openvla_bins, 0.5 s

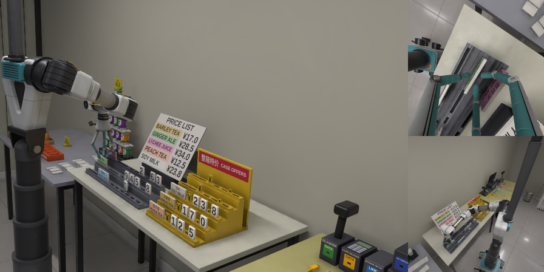R -546 108 2240, -6 97 24, 78 -11 62, 28, tips 0 -20 200, 18 10 200, -17 11 200. Base. Camera 774, 6 -97 -24

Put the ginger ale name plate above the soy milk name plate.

127 140 131 128 128 128 13 128 136 128 121 124 128 135 123 128 128 128 128
